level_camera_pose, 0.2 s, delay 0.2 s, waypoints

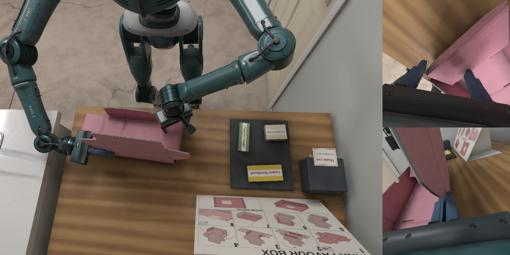R -301 855 204, 96 25 -9, -9 0 -100, 3. L -75 849 298, -2 100 -3, -90 -3 -44, 77. Base. Camera 920, -2 95 32, 100 3 0
R425714301596525491491500400003 L481712325498600497410497456077 B500500500

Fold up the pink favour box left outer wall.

R425714301596526493493499400000 L480713317499600498400499505044
